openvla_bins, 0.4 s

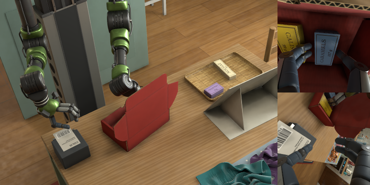R -261 121 1552, 78 54 32, 61 -56 -56, 54, tips 0 -36 134, 12 35 135, -12 35 135. L 17 110 1735, 17 79 59, 73 -50 47, 63, tips 0 41 145, 12 -40 147, -12 -40 147. Base. Camera 1293, -7 -73 -68

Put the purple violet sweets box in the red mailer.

128 128 128 128 128 128 111 128 128 128 128 128 128 128 128 128 132 78 108 83 113 109 129 128 128 128 128 128 128 128 128 128 128 128 128
